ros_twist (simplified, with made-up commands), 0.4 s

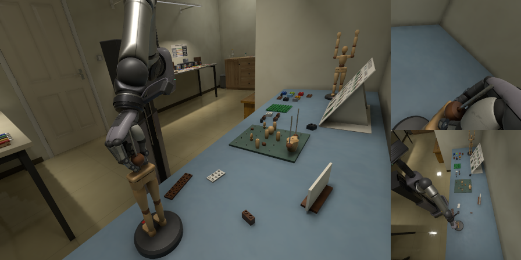R 231 -632 937, 25 -4 -97, -34 -94 -4, 6, tips 13 26 104, 13 50 105, 5 37 56, -9 35 51. Base. Camera 432 -922 1143, -22 89 -40, 98 19 -12

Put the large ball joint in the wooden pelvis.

twist: {linear: {x: 0.000, y: 0.000, z: 0.000}, angular: {x: 0.00, y: 0.00, z: 0.00}}
gripper: {position: 0.009}
thumb: {thumb_x: 0.000, thumb_y: -0.013, thumb_z: 0.002}
index: {index_x: -0.001, index_y: 0.015, index_z: 0.002}
middle: {middle_x: 0.000, middle_y: 0.000, middle_z: 0.000}
ring: {ring_x: 0.000, ring_y: 0.000, ring_z: 0.000}
cmd_vel: {linear: {x: 0.000, y: 0.000}, angular: {z: 0.000}}
